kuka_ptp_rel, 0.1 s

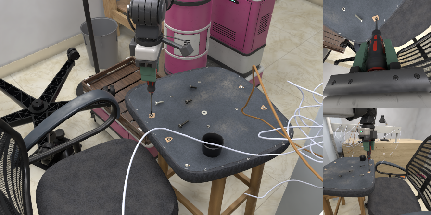R joints -37 97 114 114 0 -97 -92, 550 456 832, 0 -1 -100, 78 62 0, 30. Camera 1015 1031 1399, -48 -55 -69, -75 67 -1

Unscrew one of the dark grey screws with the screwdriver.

PTP_REL {A1 0.00, A2 0.01, A3 -0.2, A4 -0.2, A5 0.11, A6 0.06, A7 -12.11}
GRIP(0.0)
